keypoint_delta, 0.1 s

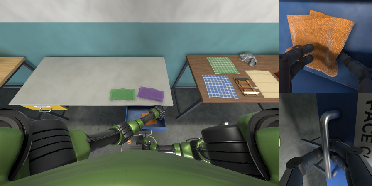R 52 978 107, 0 64 77, 0 -77 64, 0, tips 0 -1 143, 12 0 144, -12 0 144. L 150 961 254, -34 94 0, 94 34 0, 43, tips 0 30 145, 12 -30 146, -12 -30 146. Base. Head 0 60. Camera 1657, 0 87 50, 100 0 0

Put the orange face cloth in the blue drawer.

R499497497501500500501500500t500525482i500481488m500481488 L493484500509501499507505500t500500500m500499500 B500500500
